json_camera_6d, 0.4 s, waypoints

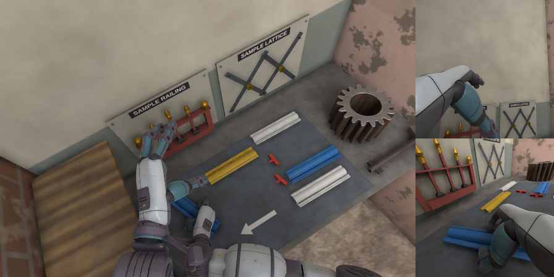R -53 300 1011, -36 10 93, 59 -74 31, 30, tips 23 24 136, 25 92 136, 9 55 79. L -50 36 563, 46 -41 79, 52 84 14, 119, tips 21 14 152, 30 -130 154, 6 -130 154. Camera 1017, -16 -50 -85
{"right": {"position": [-0.053, 0.300, 1.011], "rotation": [-0.721, -0.662, -0.204, 0.594, -0.742, 0.310], "gripper": 0.030, "thumb": [0.023, 0.024, 0.136], "index": [0.025, 0.092, 0.136], "middle": [0.009, 0.055, 0.079]}, "left": {"position": [-0.050, 0.036, 0.563], "rotation": [0.721, -0.348, -0.599, 0.522, 0.842, 0.139], "gripper": 0.119, "thumb": [0.021, 0.014, 0.152], "index": [0.030, -0.130, 0.154], "middle": [0.006, -0.130, 0.154]}}

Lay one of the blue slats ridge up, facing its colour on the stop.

{"right": {"position": [-0.047, 0.281, 0.977], "rotation": [-0.744, -0.632, -0.218, 0.552, -0.765, 0.332], "gripper": 0.015, "thumb": [0.024, 0.029, 0.135], "index": [0.025, 0.087, 0.134], "middle": [0.009, 0.056, 0.078]}, "left": {"position": [-0.050, 0.036, 0.564], "rotation": [0.721, -0.348, -0.599, 0.522, 0.842, 0.138], "gripper": 0.119, "thumb": [0.021, 0.013, 0.152], "index": [0.030, -0.130, 0.154], "middle": [0.006, -0.130, 0.154]}}
